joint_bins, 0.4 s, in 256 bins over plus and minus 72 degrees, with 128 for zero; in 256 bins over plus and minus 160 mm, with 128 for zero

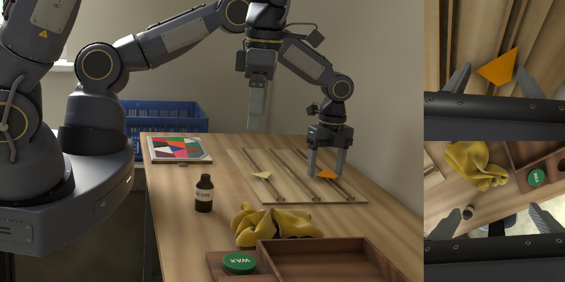R joints -27 32 6 88 -21 73 41, 445 -27 1046, 0 0 -100, 0 -100 0, 110. L joints 8 59 -16 57 -6 59 106, 611 362 828, 0 -1 -100, 87 50 0, 74. Torso joints 512. Base. Camera 500 -892 1244, -15 95 -28, 98 17 7

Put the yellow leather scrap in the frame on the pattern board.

128 128 128 128 128 128 128 255 128 128 128 129 128 127 128 134 128 128 128 128
